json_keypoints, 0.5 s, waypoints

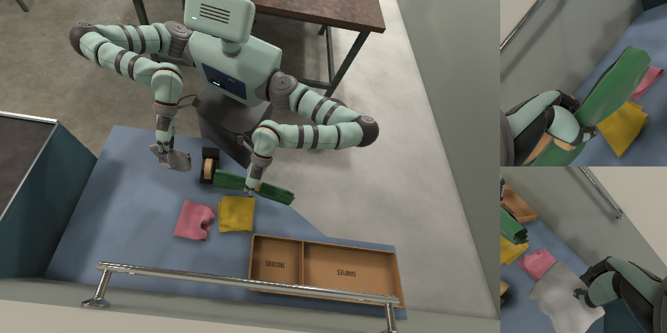R 510 14 241, 7 2 -100, 96 26 7, 0, tips 13 36 103, 18 48 105, 4 48 105. L 472 284 165, -1 0 -100, -97 -26 1, 10, tips 13 -27 104, 18 -51 104, 3 -49 105. Base. Camera 745 337 875, -43 -11 -90, -46 88 11
{"right": {"points": [502.5, 12.4, 360.7, 500.7, 11.8, 240.3, 519.9, 17.0, 241.6], "thumb": [13.3, 35.6, 102.9], "index": [18.2, 47.6, 104.7], "middle": [3.8, 48.4, 104.9]}, "left": {"points": [473.1, 284.6, 285.4, 457.7, 280.3, 165.4, 487.2, 288.2, 165.3], "thumb": [12.8, -26.9, 104.0], "index": [18.1, -50.7, 104.5], "middle": [3.2, -49.2, 105.1]}, "base": [0.0, 0.0, 0.000]}

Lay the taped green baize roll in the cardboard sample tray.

{"right": {"points": [502.7, 13.2, 360.7, 501.0, 12.5, 240.3, 520.3, 17.8, 241.6], "thumb": [13.8, 43.9, 99.8], "index": [17.4, 40.2, 101.8], "middle": [4.1, 45.4, 103.2]}, "left": {"points": [472.5, 284.5, 285.6, 462.2, 281.5, 165.6, 481.5, 286.7, 165.5], "thumb": [13.7, -35.4, 101.6], "index": [17.8, -45.9, 103.7], "middle": [3.4, -45.9, 103.8]}, "base": [-6.6, 19.9, 0.004]}
